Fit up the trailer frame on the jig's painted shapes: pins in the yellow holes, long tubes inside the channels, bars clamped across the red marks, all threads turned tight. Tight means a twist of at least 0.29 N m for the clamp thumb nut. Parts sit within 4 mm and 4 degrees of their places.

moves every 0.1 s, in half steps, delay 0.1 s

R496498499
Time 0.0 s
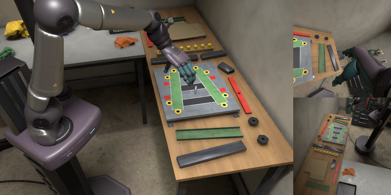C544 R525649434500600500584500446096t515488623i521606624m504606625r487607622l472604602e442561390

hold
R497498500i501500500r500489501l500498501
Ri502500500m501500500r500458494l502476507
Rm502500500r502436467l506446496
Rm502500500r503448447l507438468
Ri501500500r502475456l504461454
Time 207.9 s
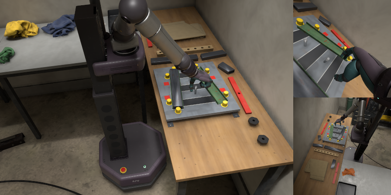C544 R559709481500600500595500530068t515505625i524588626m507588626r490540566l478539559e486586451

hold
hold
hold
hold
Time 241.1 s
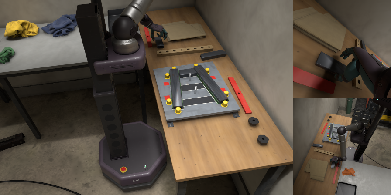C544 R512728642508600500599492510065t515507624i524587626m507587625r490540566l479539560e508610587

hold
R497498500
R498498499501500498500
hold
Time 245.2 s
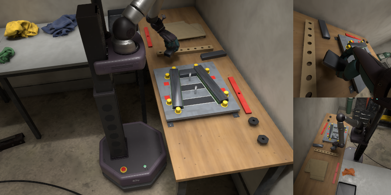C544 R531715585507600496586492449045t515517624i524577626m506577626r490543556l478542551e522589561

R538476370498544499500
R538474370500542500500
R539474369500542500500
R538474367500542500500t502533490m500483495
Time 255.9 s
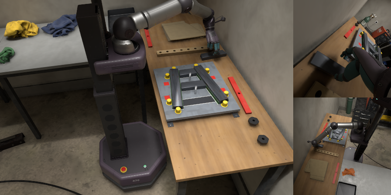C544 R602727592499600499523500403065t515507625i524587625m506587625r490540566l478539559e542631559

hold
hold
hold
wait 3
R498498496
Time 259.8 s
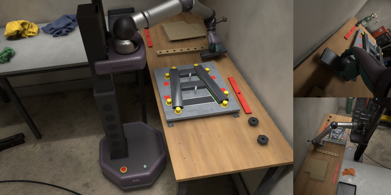C544 R602725586500600500522500403045t515517624i524576625m507576626r490541557l479540552e543626556

R455444389t502532491i498483496m499483494
R462452405500502503500t502531491r499501499l500501499
R466462419r500501499
R467468418499502502500t503532491
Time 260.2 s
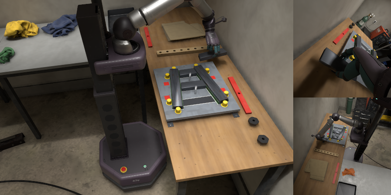C544 R595716567501600500521500402045t515517624i524576625m506576626r490542557l478541551e543607542

R464472410499502502500t503534490i498482496m500482494r500501499
R463472404t503536489i498481496m499481494
R464474410499502502500
R467476415500502500500
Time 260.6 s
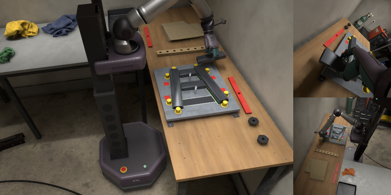C544 R589712552500600500520500402045t515517624i524576625m507576626r490543556l478542551e541597532

R466478416
R464476410500504500500
R462476403e471456457
R463480407e472462461
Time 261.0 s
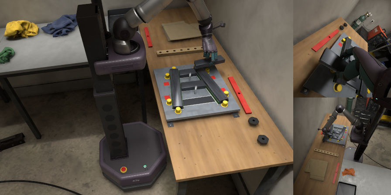C544 R584709538500600500519500402045t515517624i523576625m506576626r490543556l478542551e537589524

R466486419499502502500e477470468
R470492430e482480472
R473494433
R469494422500502500500
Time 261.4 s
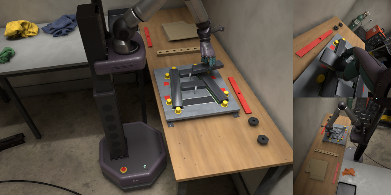C544 R578707523500600500517500401045t515517624i523576625m506576626r490543556l478542551e532583517

R465492411
R465492411500502500500
R467494421
R469494422500502500500
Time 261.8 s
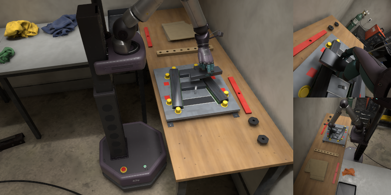C544 R573707509500600500516500401045t515517624i523576625m506576626r490543556l478542551e529579511

R467494418t503535490i499482496
R466494419499504502500
R468496426
R473504433
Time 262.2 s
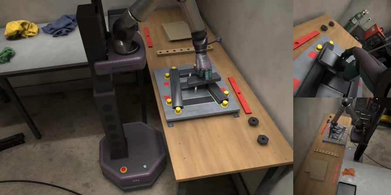C544 R568707495500600500515500401045t515517624i524576625m506576626r490543556l478542551e525576506

R473514436
R473532433500502500500
R471544432
R474542441
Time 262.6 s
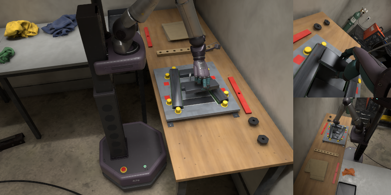C544 R563710484499600500514500401045t515517624i524576625m506576626r490543556l478542551e525577502

R481530458
R488512477
hold
hold
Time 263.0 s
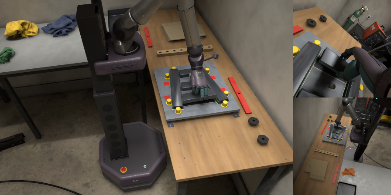C544 R560717475499600500514500401045t515517624i524576625m506576626r490543556l478542551e528581498

hold
hold
hold
R499496502
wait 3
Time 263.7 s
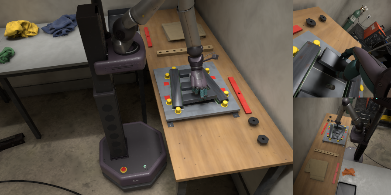C544 R560717475499600500513500401045t515517624i524576625m506576626r490543556l478542551e528581498

R500492503499500502500
R505492504497498503500
R509492505496498505500
R509494505496498507500
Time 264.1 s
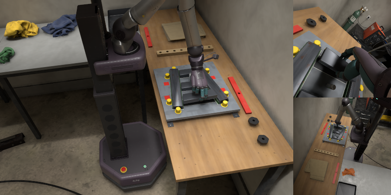C544 R561717476499600499514499401045t515517624i524576625m506576626r490543556l478542551e529582498

hold
hold
Rt502535490m500482493
hold
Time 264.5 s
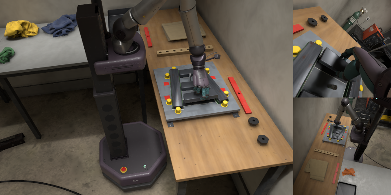C544 R562717476496600497514498401045t515516624i524576625m506576626r490543556l478542551e529582499

hold
hold
R499494502497500500500
R497496503
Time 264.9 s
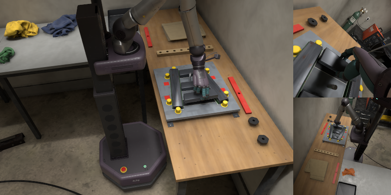C544 R562717476496600497515498401045t515516624i524576625m506576626r490543556l478542551e529582499

R497502503
R497506500
R498508499
R498508499
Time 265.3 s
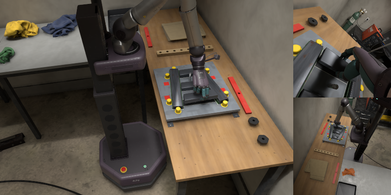C544 R562718476496600496515497401045t515516624i524576625m506576626r490543556l478542551e531583500

R497508500
R497508500
R497508500
R499506502
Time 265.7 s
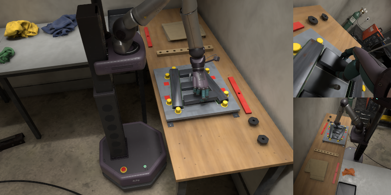C544 R562721476496600496514497401045t515516624i524576625m506576626r490543556l478542551e532585499

R498504506
R498504509
R497502510
R497502510
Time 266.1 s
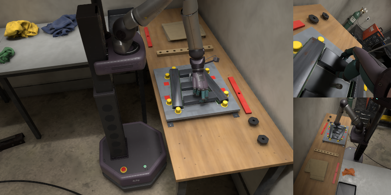C544 R562723477496600496515497401045t515516624i524576625m506576626r490543556l478542551e534587500

R496504507
R496508505
R497506500
hold
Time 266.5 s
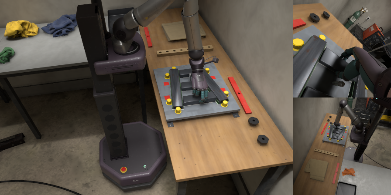C544 R561725479496600496515497401045t515516624i524576625m506576626r490543556l478542551e535589500

hold
hold
R497500500t502527494i498486498m500486496
Rt500509499i499495500m500495499
R497498500t500499500i500501500m500501500
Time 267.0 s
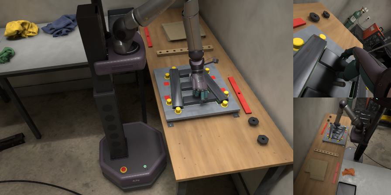C544 R561726478496600496514497401045t515516624i524576626m507576626r490543556l478542551e536589500

R499496502t500497500i500503500m500503500
Rt500495500i500505500m500505500
Rt500494499i500506499m500506499r500499504l500499504
Rt500497500i500504500m500503500r500499503l500499503
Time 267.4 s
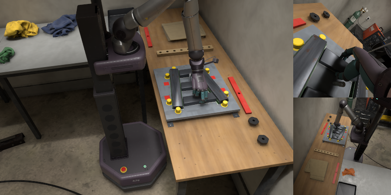C544 R561725478496600496514497401053t514512624i524580626m507581626r490543556l478542551e536589500

Rt501500500i500500499m500500499r500498507l501498506
Rt501502500i500498500r500499504l500499503
Rt500502500l500500503
Rt500502500r500500502l500500502
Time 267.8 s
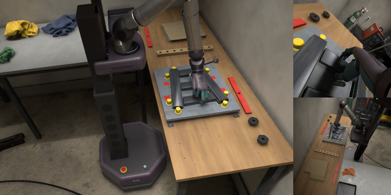C544 R561725479495600496515497401055t515511624i524581625m507582625r490541562l478540557e536589500

Rr500500502
R497496500r500500502
R497486500r500500502l501500501
R498470499t500505500i500495500m500495500l501499501
R503450500500496500500
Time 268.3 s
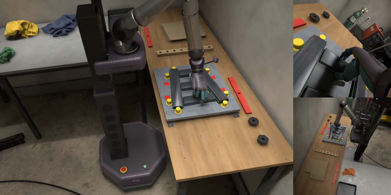C544 R561724479495600496515497401054t515512624i524581625m507582625r490541565l479540559e535589501

R510436503501490498500t500501500i500499500m499500500l500500501
R526446509501480498500t500508499i500496499m499497499l500500499
R540466515501470498500t500499500i499500500m499500500r500500501l500500501
R553488518500460500500t500507500i499496500m500495500r500500499l500500499
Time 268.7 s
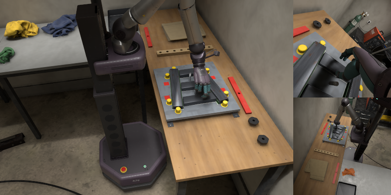C544 R564715479496600496522497402043t515518624i524576625m506578625r490541565l479539559e529581501

R561496520501454498500t500498501i500501501m501500501r500500501l500500501
R563500519501452498500t500499500
R563502519501452498500m500501500
R564502520501452498500
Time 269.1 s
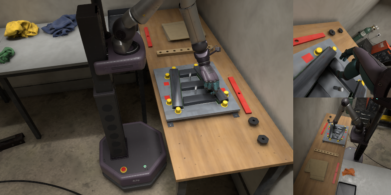C544 R575714483498600496547498412043t515518624i524576626m507576625r490540566l478539560e529581502

R563502521501452498500
R564502520504452498500
R563502519503452500500
R564502520503452500500
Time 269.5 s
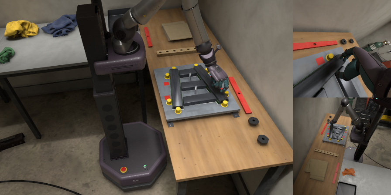C544 R586715487499600497570498429044t515517624i524576626m506576625r490541566l478539560e530583501

R564502520501452498500
R564502520501452498500
R563502519501452498500
R563502519503454500500
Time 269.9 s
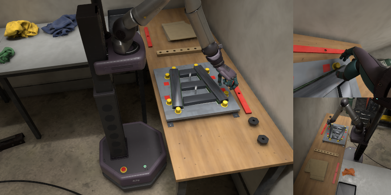C544 R598716490500600497588499452044t515517624i524576626m506576625r490541566l478539560e532585499

R560504519503456500500
R551506517503462500500
R544508513501466498500
R542516512503468500500
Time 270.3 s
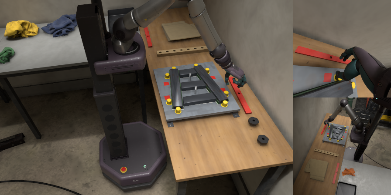C544 R608717493500600498597500476044t515517624i524576626m506576625r490541566l478539560e534589496

R545528514503466500500
R550542515503464500500
R550554515501464498500
R535552511501472498500
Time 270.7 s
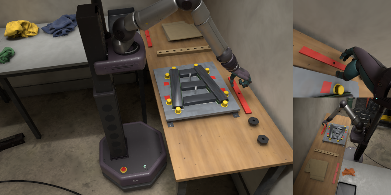C544 R616722496499600500600500497044t515517624i524576626m506576625r490541566l478539560e538596491

R519544505
R506526502
hold
R499502502
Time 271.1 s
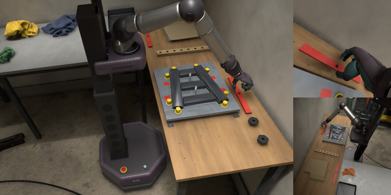C544 R620729497500600500600500506044t515517624i524576626m506576625r490541566l478539560e541606485

R499500502500500500500
hold
hold
R497506500
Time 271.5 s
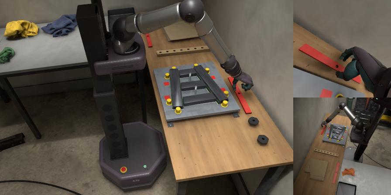C544 R620730497500600500600500506044t515517624i524576626m506576625r490541566l478539560e541607485

R498514499500498500500
R498530499
R501538498
R500538500
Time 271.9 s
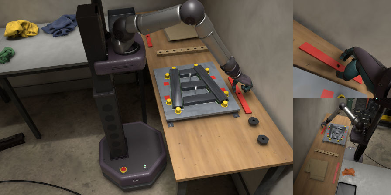C544 R621733497500600500600500507044t515517624i524576626m506576625r490541566l478539560e542609484

R498528499
R497516500
hold
hold
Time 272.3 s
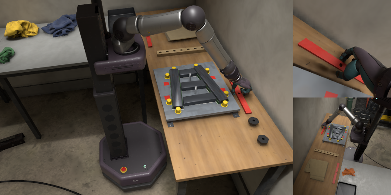C544 R621738497500600500600500507044t515517624i524576626m506576625r490541566l478539560e543614482

Rt500506500i500493500m500495500
Rt500512500i500487500m500488500
Rt500512500
Rt500511500i500493499m500489500
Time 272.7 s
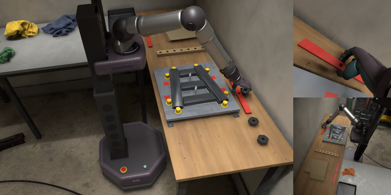C544 R621738497500600500600500507030t515524624i524569626m506569625r490541566l478539560e543614482

Rt500500499m500499500
Rt501516495i499490497m500493497r500500498l501500498
R497502500t503532487i497482494m499485492r500500497l501500497
Rt505542480i497476491m499479490
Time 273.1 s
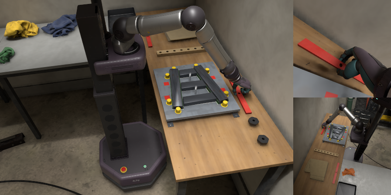C544 R621738497500600500600500507025t515526624i524566625m506566625r490541565l479539559e543614482

Rr500500497l501500497
R497492500r500500497
R497484500t505541480l501500497
R496472502500500500500r500500497
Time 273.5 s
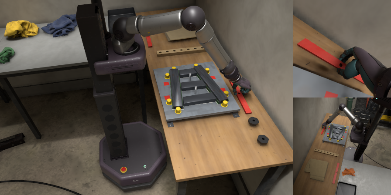C544 R621738497500600500600500507023t515527624i526566625m506566625r490540562l479539556e543614482

R493456502500504500500t505540481l500500498
R481432507498514499500t505539482i495479492m499480491r500501497l500500498
R462410515500524500500t506538483i495480493m499481491l500501498
R445404522500534500500t506536484r500501498e470398558
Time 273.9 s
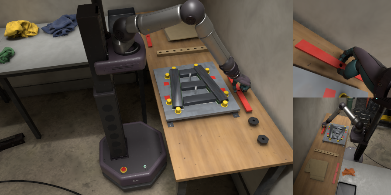C544 R619731498500600500600500503024t514527624i526565625m507566625r490541559l479539553e541609484

R433410524500542500500t506535485i496481493m498482492r499501498e466402568
R424430525500546500500l500501499e468416575
R423444524500548500500t506534486i496481493
R421458525500548500500m499483492r500501499
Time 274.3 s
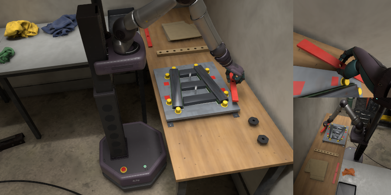C544 R608717502500600500598500478024t515527624i525566626m506566625r490542557l479540552e535592494

R424466525499548502500l500501499
R423474527499548502500t504534486r500501499
R424476525499548502500e481472547
R421478525499548502500e480476536
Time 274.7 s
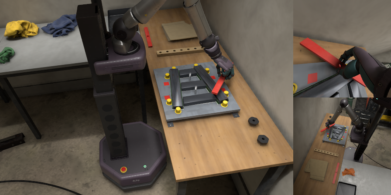C544 R595712507500600500587500451024t516527624i523566626m506565625r490543556l478542551e531582506

R424480525500546500500e481480531
R434484523500542500500
R442488519500536500500t503535485
R449490517499532502500
